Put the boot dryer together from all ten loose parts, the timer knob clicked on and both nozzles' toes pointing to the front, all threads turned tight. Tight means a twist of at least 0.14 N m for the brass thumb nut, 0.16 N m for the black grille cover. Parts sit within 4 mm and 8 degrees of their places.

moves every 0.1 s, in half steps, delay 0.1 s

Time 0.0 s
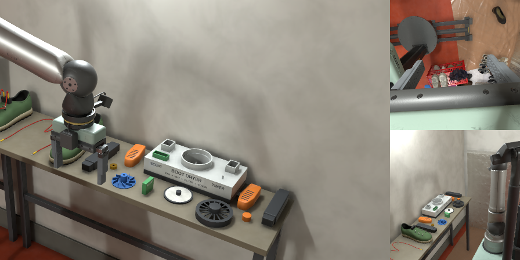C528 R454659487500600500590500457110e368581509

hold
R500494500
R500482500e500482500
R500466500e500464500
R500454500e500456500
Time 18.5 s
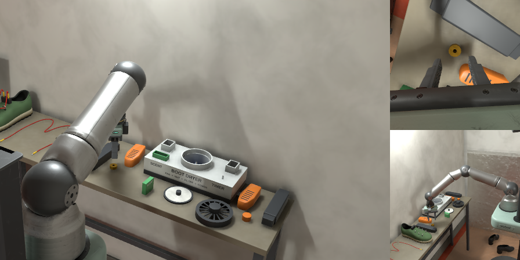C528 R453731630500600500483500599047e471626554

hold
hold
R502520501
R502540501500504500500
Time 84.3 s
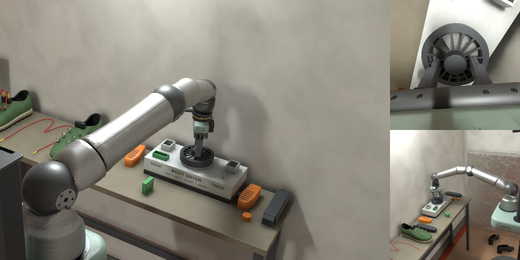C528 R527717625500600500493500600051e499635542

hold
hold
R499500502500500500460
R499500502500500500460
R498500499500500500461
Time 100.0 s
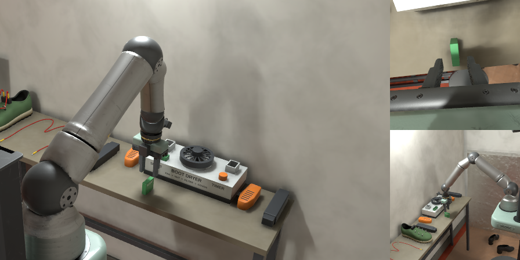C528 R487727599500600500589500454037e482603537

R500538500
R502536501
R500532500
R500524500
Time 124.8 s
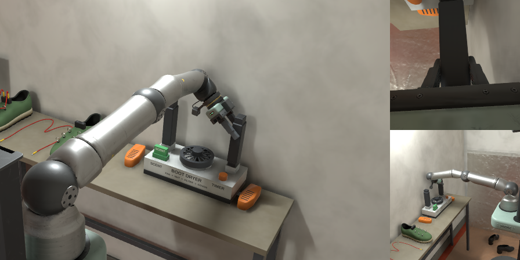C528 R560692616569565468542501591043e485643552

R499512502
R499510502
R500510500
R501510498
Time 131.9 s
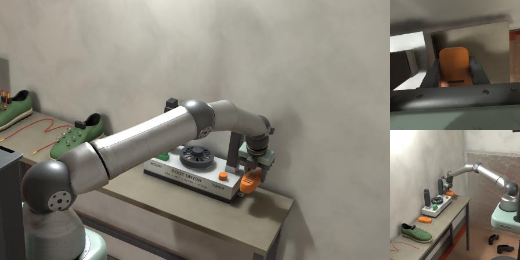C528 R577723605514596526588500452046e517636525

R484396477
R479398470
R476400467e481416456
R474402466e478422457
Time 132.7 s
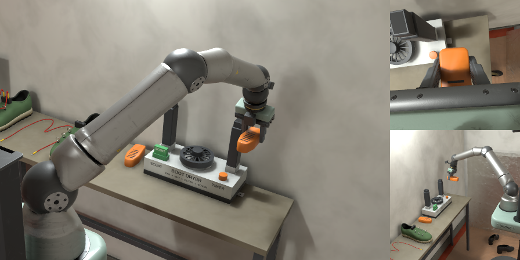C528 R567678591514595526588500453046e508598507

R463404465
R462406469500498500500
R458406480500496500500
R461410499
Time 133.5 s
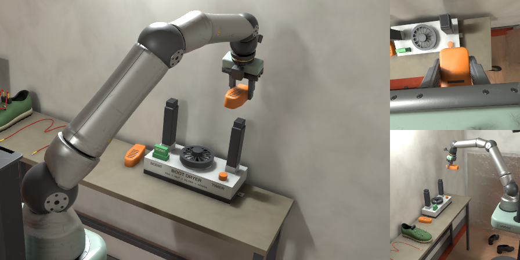C528 R553646595512596526590501455046e494583502

R519562586501498498500
R521574578501498498500
R517582563
R513584548501498498500
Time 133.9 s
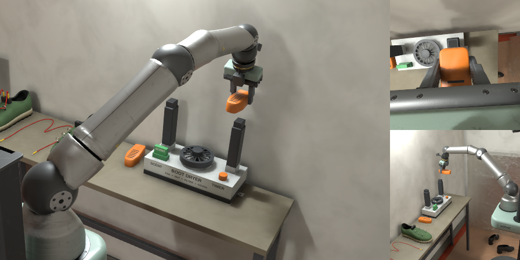C528 R557660613512596526590500457046e501600519

R510572527
R505552509
R499526502
R500508500
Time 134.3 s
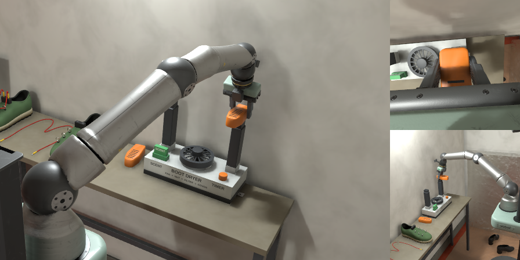C528 R558674618513596526590500457046e503610526

hold
hold
hold
R500502500
R500504500
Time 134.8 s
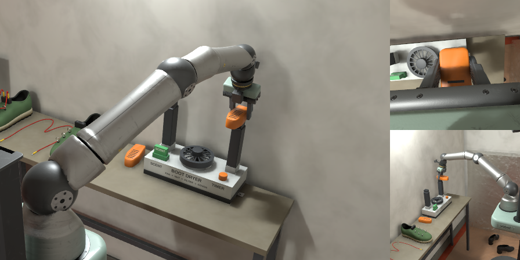C528 R558675618513596526590500457046e503610526

R500508500
R500510500
R500512500
R500512500e509504495
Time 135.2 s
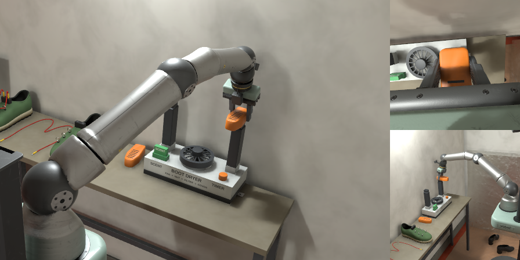C528 R558676618513596526590500457046e503611526

R498512499
R501512498
R500510500
R500510500
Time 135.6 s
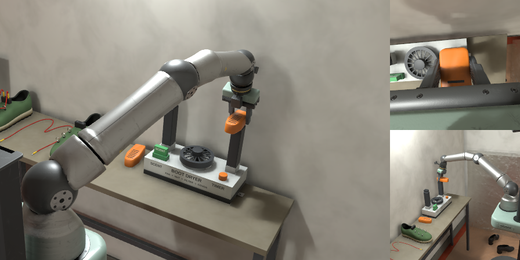C528 R558679618513596526590500457046e505611525

R500510500
R500510500
R500512500
R500512500
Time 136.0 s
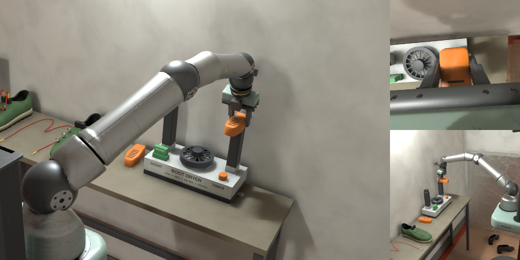C528 R558682618513596526590500457046e505612525

R500512500
R500514500
R500500500
hold
hold
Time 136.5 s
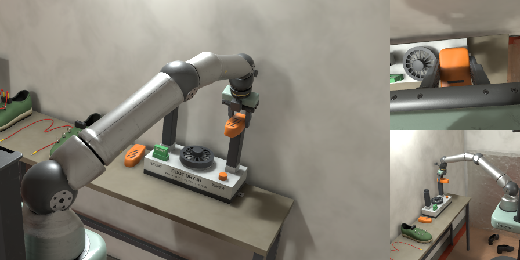C528 R558682618513596527590500457046e505612525

hold
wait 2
R500500500500498500522
hold
hold
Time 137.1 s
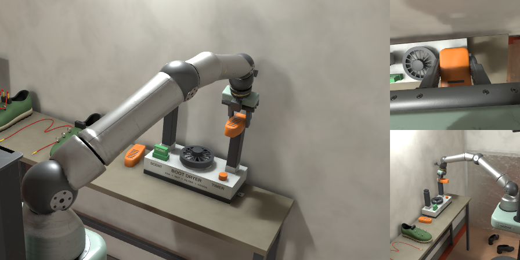C528 R558682618513596526591500458061e505612525

hold
R497486496
R495462491
R480446477
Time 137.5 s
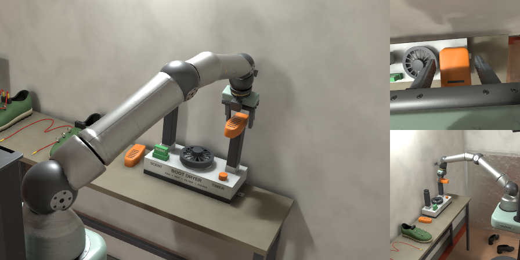C528 R558681618512596526591500458068e505611525

R457446464
R434458458
R417478456500498500500
R406494460499496502500
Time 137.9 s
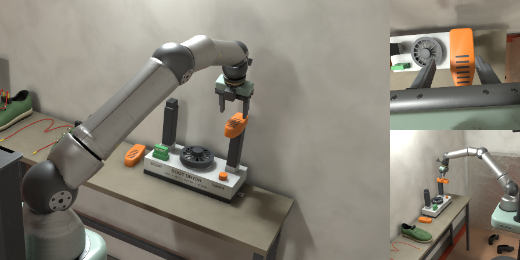C528 R549670611513596527591500458068e500597517

R403504467499496502500
R400514477
R398520487500496500500
R400528497
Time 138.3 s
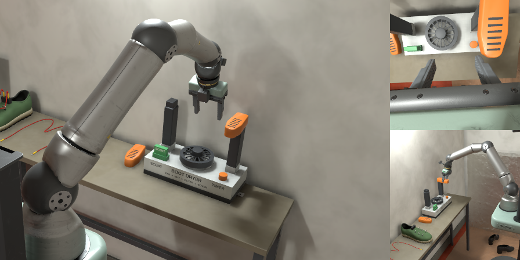C528 R528670603512596527592500460068e489583509

R403536509499496502500e473490511
R408544521499496502500
R415550531500496500500
R420554542500496500500
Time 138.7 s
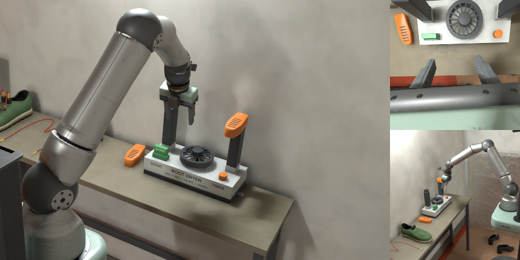C528 R506678605511596528593500463068e481580511

R429556548500496500500
R437560554500496500500
R441562560500496500500
R450564565500496500500
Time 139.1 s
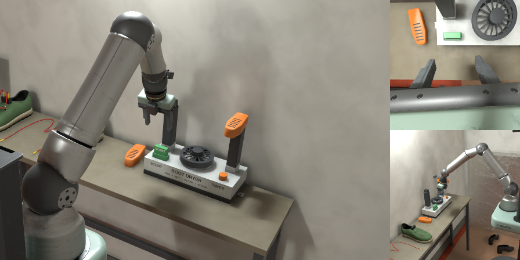C528 R490691615510596528594500466068e477586523

R457564568500496500500
R460564572500496500500
R465564574500496500500
R471564575502496501500
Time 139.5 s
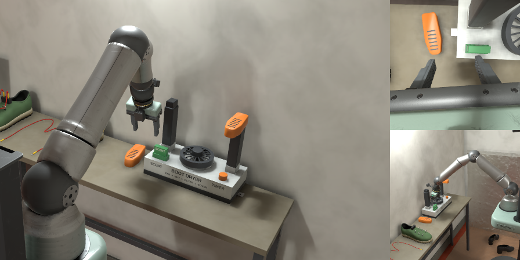C528 R479705630509596527595500469068e473599539

R476566575
R480566575501498498500
R483564574501496498500
R488556563
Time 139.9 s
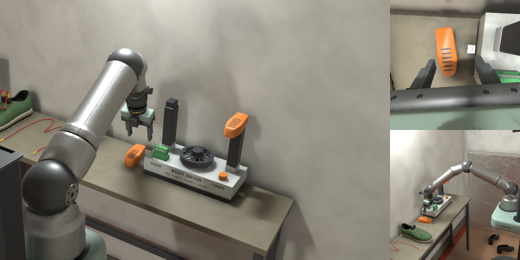C528 R473720647509596528596500471068e469619552

R495544544
R499528526
R501512512
hold
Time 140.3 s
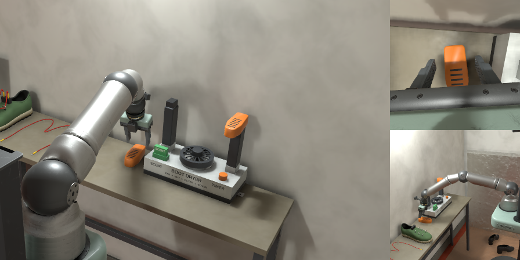C528 R472730657509596528596500472068e466636558

hold
hold
R500518500
R500536500500498500500
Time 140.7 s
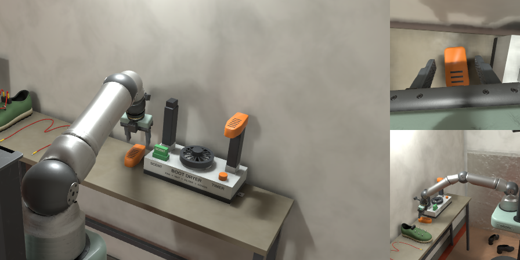C528 R472731658509596528596500472068e465637559

R500544500
R501540498
R500536500
R500532500e508528502
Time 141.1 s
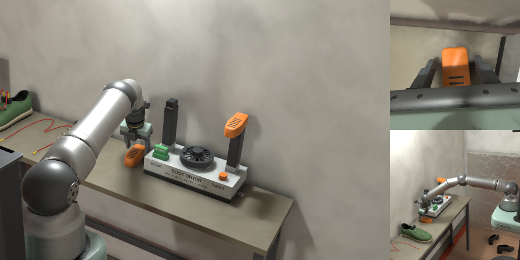C528 R472740657508596528596500473068e465643560

R500518500e512518499
Re503504499
hold
hold
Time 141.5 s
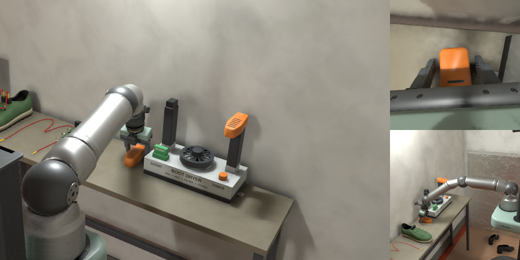C528 R472743657508596528596500473068e466647560

R500500500499500502460
R500500500499500502460
R500500500500500500460
R500500500500500500490
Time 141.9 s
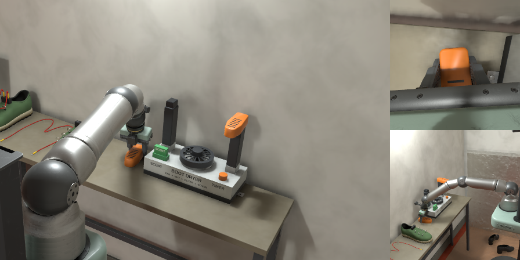C528 R472743658508596528596500473046e466647560

R500496500500500500490
R500474500500500500490
R500444500500502500500
R503418499500504500500
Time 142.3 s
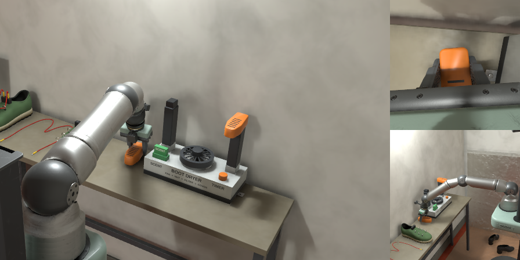C528 R472739658508596528596500473046e466645560

R505404498500504500500
R508396497500504500500
R509396495500506500500
R511396494500506500500
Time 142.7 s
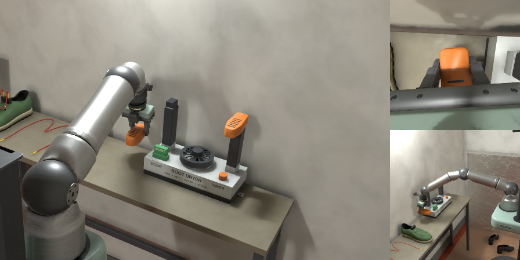C528 R473718657509595528595500469046e467631557

R515396492499506502500
R520398490499506502500
R527400490498506499500
R533402487498506499500
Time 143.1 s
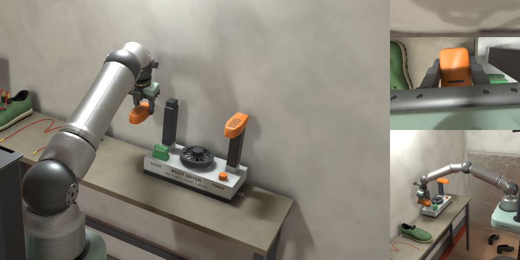C528 R477694655510596528594501465046e468618552

R539404483500506500500
R550410479500506500500
R561424474500506500500
R573454468500506500500
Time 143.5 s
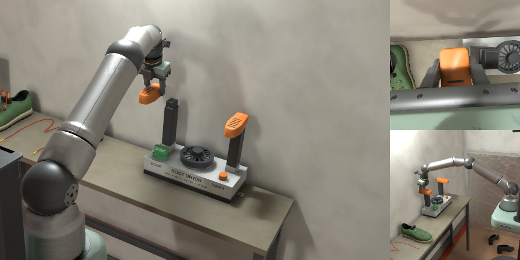C528 R487674651511596527592500461046e470609546

R575486467
R555516477500502500500
R527532489500502500500e523506493
R506524496
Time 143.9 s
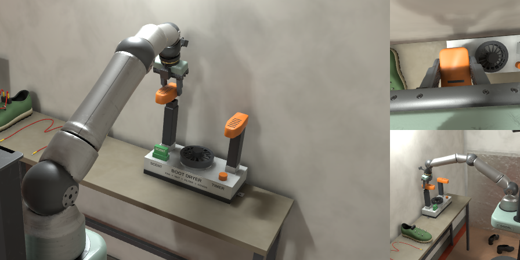C528 R500672645512596527591501458046e477605541

hold
R500500500
hold
hold
hold
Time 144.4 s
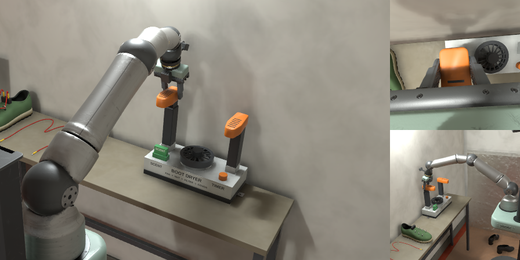C528 R501675645512596527591501458046e478606541

R498502499
R497504501
R499506502
R500510500498500499500
